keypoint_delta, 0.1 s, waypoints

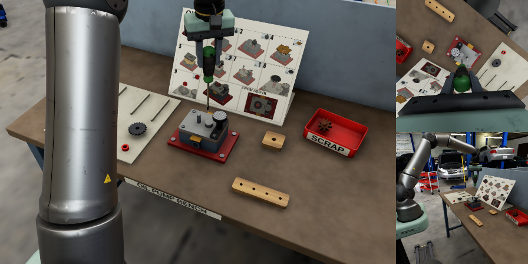R 21 455 718, 0 100 0, -98 0 -21, 33. Camera 741, -1 70 71, 100 1 0

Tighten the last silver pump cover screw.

R529505503461499507538499497
